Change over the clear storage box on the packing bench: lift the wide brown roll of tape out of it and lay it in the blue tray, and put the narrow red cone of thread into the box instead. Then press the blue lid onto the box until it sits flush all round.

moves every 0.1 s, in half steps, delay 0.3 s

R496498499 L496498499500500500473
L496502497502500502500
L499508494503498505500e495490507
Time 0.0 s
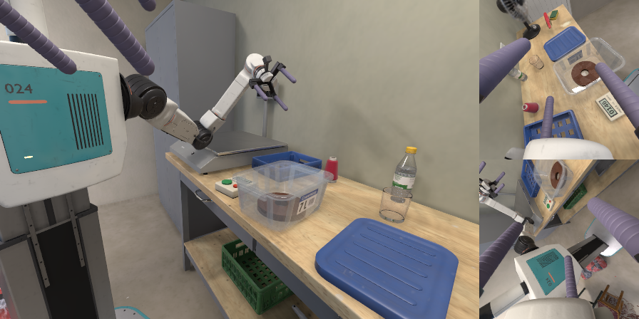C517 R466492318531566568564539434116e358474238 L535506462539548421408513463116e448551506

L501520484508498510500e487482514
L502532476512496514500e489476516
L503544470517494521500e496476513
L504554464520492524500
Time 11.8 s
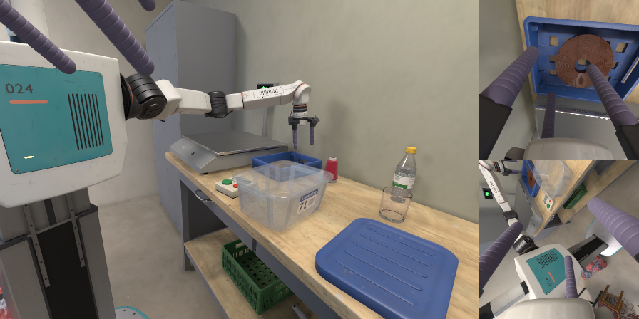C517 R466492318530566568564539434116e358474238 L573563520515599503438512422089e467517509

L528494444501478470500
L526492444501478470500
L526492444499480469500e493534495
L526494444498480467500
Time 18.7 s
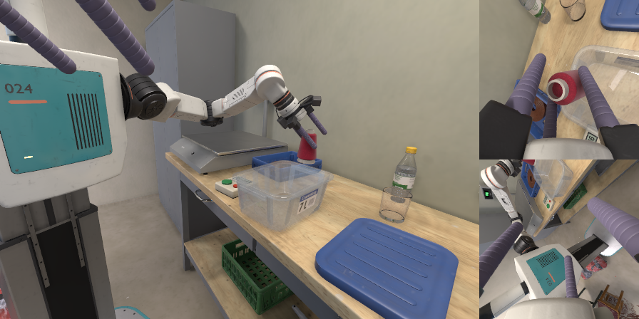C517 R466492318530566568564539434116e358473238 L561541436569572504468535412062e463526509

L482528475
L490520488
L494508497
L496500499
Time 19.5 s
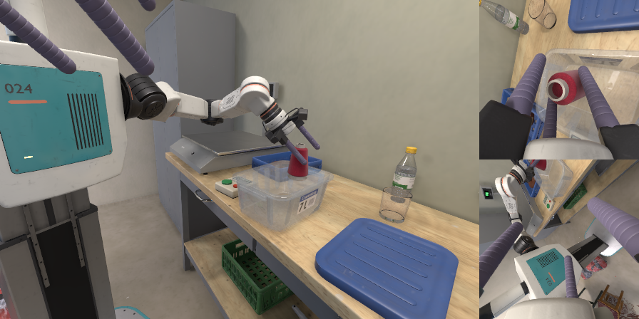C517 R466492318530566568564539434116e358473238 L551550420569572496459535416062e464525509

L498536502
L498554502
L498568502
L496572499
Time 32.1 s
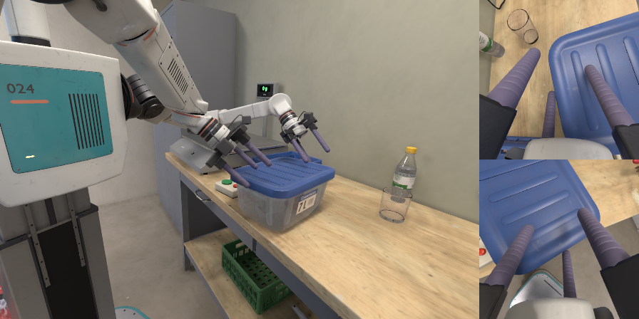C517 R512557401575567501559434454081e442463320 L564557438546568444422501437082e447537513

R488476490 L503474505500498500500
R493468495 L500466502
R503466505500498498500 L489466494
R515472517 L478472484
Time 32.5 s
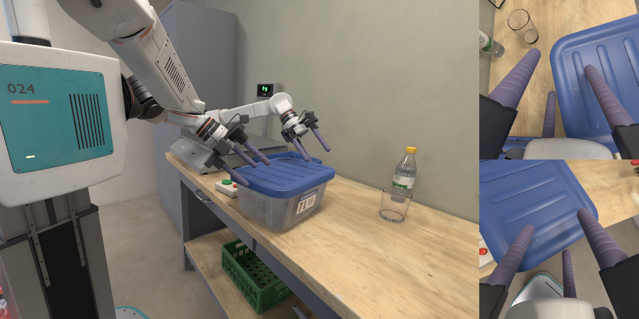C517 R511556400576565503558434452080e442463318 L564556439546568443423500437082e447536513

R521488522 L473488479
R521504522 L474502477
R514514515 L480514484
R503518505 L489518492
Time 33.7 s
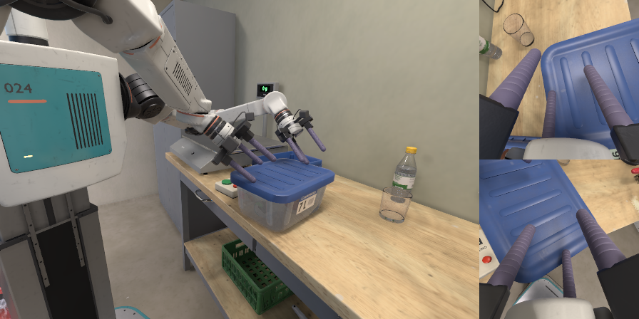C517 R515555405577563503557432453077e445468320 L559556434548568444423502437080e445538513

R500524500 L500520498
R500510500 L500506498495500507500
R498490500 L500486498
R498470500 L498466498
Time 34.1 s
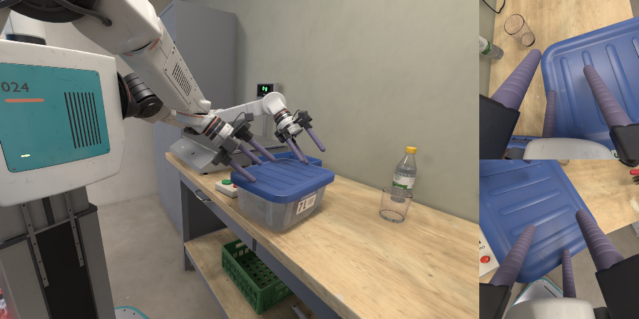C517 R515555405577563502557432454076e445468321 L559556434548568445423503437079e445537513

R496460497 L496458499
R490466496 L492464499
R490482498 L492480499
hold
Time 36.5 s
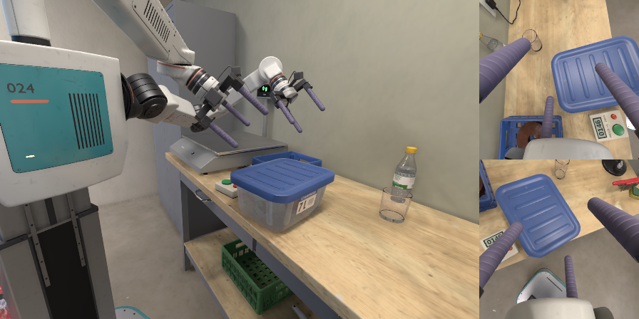C517 R505526404577564503558434452116e434452312 L553526442546568443423500437116e447533514

hold
hold
hold
hold
hold
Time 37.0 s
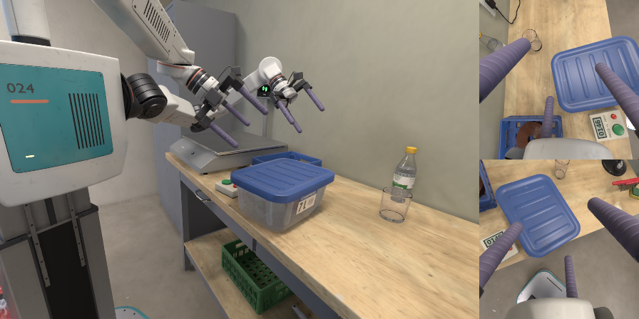C517 R505526404577564503558434452116e434452312 L553526442546568443423500437116e447533514

hold
hold
hold
hold
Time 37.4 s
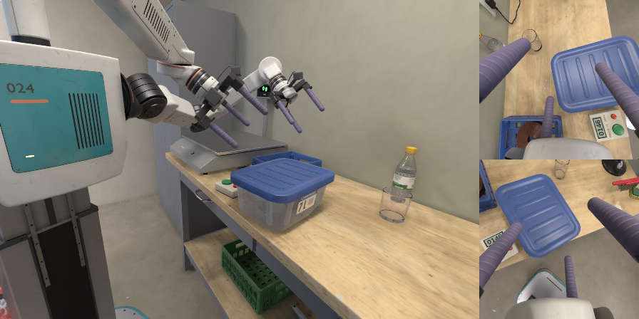C517 R505526404577564503558434452116e434452312 L553526442546568443423500437116e447533514

hold
hold
hold
hold
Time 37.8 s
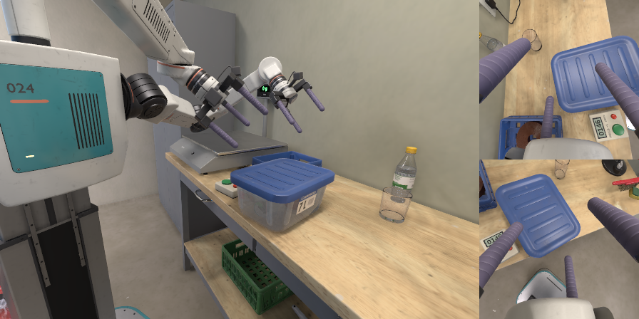C517 R505526404577564503558434452116e434452312 L553526442546568443423500437116e447533514

done
